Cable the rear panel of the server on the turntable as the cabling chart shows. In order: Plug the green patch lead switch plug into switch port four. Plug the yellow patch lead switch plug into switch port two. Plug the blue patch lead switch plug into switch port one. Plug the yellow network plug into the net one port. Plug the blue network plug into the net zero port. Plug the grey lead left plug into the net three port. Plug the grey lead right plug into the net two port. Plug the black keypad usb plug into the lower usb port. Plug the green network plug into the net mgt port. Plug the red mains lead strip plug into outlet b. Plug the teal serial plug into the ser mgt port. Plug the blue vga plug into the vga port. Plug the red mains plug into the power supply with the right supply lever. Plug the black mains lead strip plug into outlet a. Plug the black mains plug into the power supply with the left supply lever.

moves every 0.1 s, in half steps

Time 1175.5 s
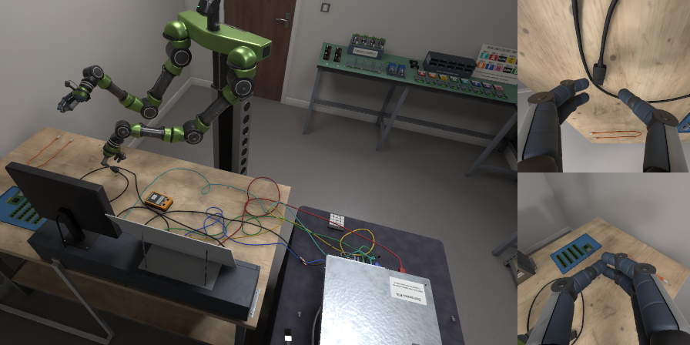C545 R278724566430550449442500581000t500496644i512505646m488504646e358761635 L328790545473595516448500414040t500529645i512472646m488472646e434753575

L503550512500508500500t500499500i500501500m500501500
L506560515498510500500t500491497i500507498m500507498
L506554513498510500500t500498500i500502500m500501500
L505536509
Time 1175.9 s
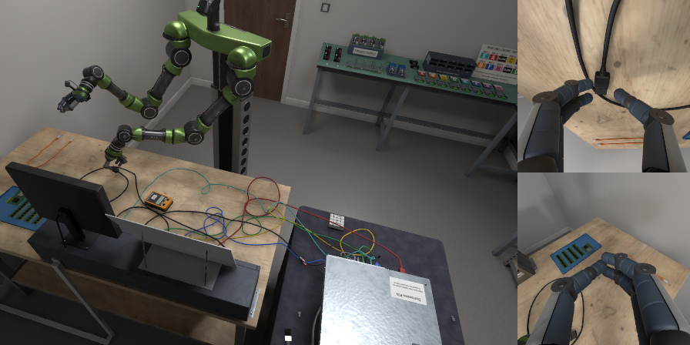C545 R278724566430550450442500581000t500496644i512505646m488504646e358761635 L328797546474595517445500417029t500523644i512477646m488477646e435755576

hold
L502504502500500500500
hold
hold
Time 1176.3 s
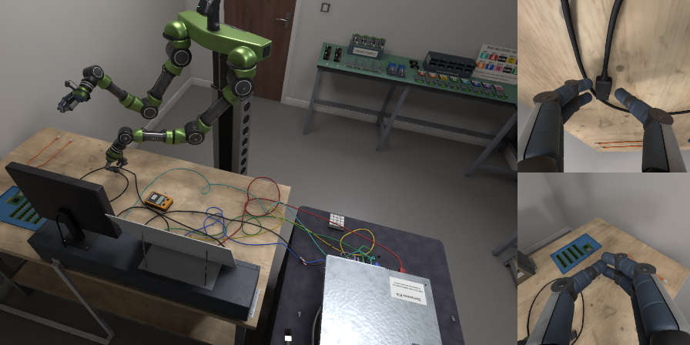C545 R278724566430550449442500581000t500496644i512505646m488504646e358761635 L328801547475595517443500418031t500525646i512476647m488476647e436755576

hold
L502506502
L500514502500502500500
L500520502
L500522500
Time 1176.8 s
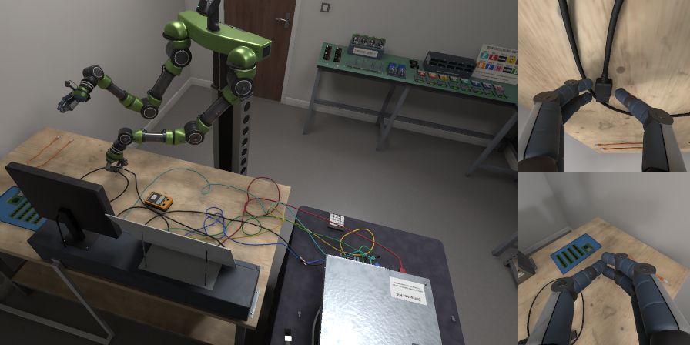C545 R278724566430550449442500581000t500496644i512505646m488504646e358761635 L328803547475595518443500418031t500525646i512476647m488476647e435755576

L502518500
L504514501
hold
hold
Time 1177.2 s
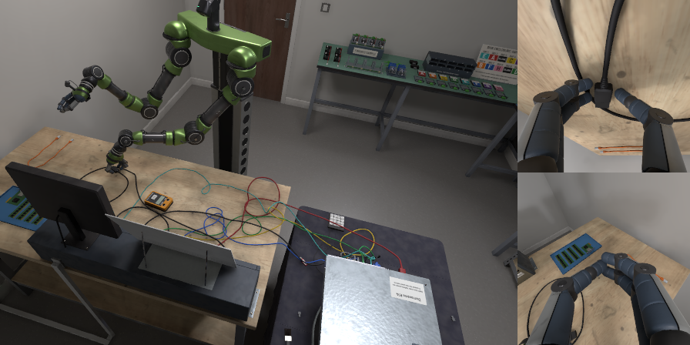C545 R278724566430550450442500581000t500496644i512505646m488504646e358761635 L328805547475595518442500418031t500525646i512476647m488476647e435755576

hold
hold
Lt500495500i500505500m500506500
hold
Lt500495500i500505500m500506500
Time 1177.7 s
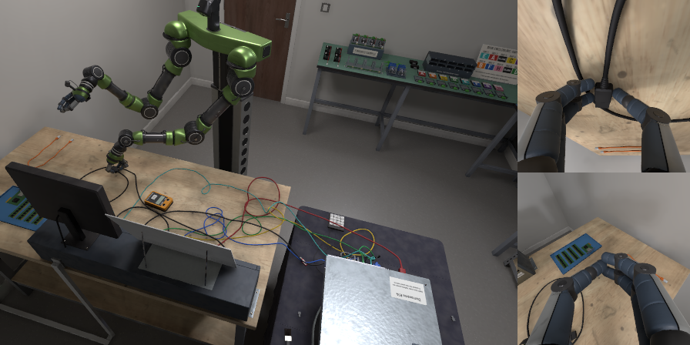C545 R278724566430550449442500581000t500496644i512505646m488504646e358761635 L328805547475595518442500418024t500521646i512479647m488480647e435755576

Li500505500m500502500
Lt500499500i500505500m500501500
Lt500492497i500505498m500507497
Lt500479491i500514495m500517494
Lt500469483i500523490m500525489
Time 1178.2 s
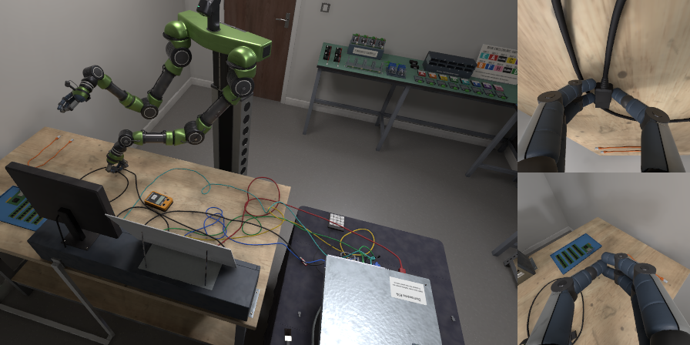C545 R278724566430550449442500581000t500496644i512505646m488504646e358761635 L328805547475595518442500418021t500519645i512481646m488481647e435755576

Lt500467481i500526488m500528487
Lt500469483
Lt500470484i500527488
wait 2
L504466500
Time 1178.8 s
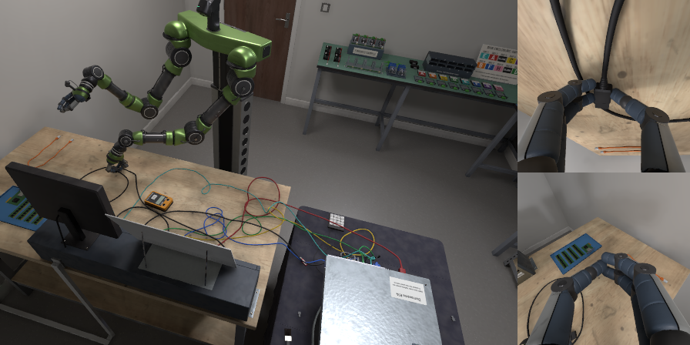C545 R278724566430550449442500581000t500496644i512505646m488504646e358761635 L328805547475595518442500418019t500517644i512481646m488481647e435755576

L504432498
L503394492503496506500t500472486i500525489m500527488
L505376479505490509500t500478490i500521492m500522491
L511374456508478517500t500479491i500520492m500521492
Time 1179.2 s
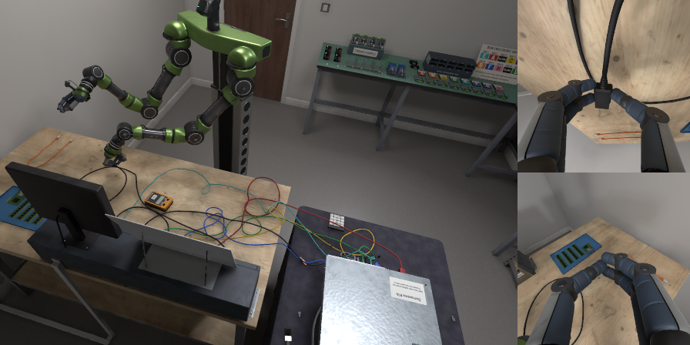C545 R278724566430550449442500581000t500496644i512505646m488504646e358761635 L328790545472594518445500416019t500518644i512481646m488481647e435755576

L518380431511470523500
L527392412515460526500
L534402399518456528500
L537416393518450528500
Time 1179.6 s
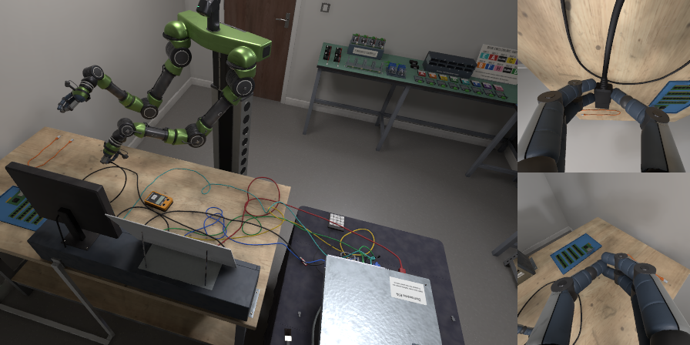C545 R278724566430550449442500581000t500496644i512505646m488504646e358761635 L331773532455588518464500407020t500518644i512481646m488481647e437755571

L539430388518444528500
L540444384511438527500
L544452380507436525500t500475488i500522490m500523490
L547460377501434522500t500472486i500525489m500526488
